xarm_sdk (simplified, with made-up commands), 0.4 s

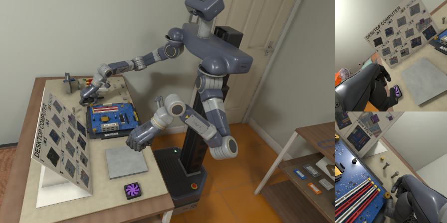R 592 -190 35, 0 0 -100, 97 24 0, 9, tips 17 30 106, 18 64 107, 6 43 74, -10 41 66, -21 39 59. L 432 349 183, 0 0 -100, -100 1 0, 10, tips 18 -29 107, 17 -64 108, 6 -44 74, -10 -40 66, -22 -39 59. Base. Camera 616 903 797, -37 -73 -58, -92 36 14
right.set_servo_cartesian([591.5, -190.0, 35.0, -179.8, 0.1, 103.7])
right.set_gripper_position(79)
right.move_thumb(17.4, 29.8, 106.2)
right.move_index(17.7, 64.0, 107.5)
right.move_middle(6.3, 43.3, 74.3)
right.move_ring(-10.0, 40.6, 65.5)
right.move_little(-21.5, 38.7, 59.4)
left.set_servo_cartesian([432.2, 348.7, 182.8, -179.8, 0.1, -90.5])
left.set_gripper_position(86)
left.move_thumb(17.8, -29.4, 106.6)
left.move_index(17.5, -64.4, 108.2)
left.move_middle(6.5, -43.8, 74.2)
left.move_ring(-9.9, -39.9, 65.9)
left.move_little(-21.6, -38.8, 59.3)
base.move(0.0, 0.0, 0.0)

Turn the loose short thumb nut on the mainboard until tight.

right.set_servo_cartesian([588.7, -165.7, 34.7, -179.9, 0.1, 103.7])
right.set_gripper_position(75)
right.move_thumb(17.7, 30.0, 106.3)
right.move_index(18.1, 63.7, 107.7)
right.move_middle(6.3, 43.5, 73.8)
right.move_ring(-10.1, 40.7, 65.0)
right.move_little(-21.2, 38.6, 59.3)
left.set_servo_cartesian([432.7, 348.9, 182.4, -179.9, 0.1, -90.5])
left.set_gripper_position(88)
left.move_thumb(17.7, -29.4, 106.6)
left.move_index(17.3, -64.1, 108.1)
left.move_middle(6.5, -43.9, 74.5)
left.move_ring(-10.0, -39.8, 65.6)
left.move_little(-21.4, -38.8, 59.3)
base.move(-0.1, -0.1, -0.1)
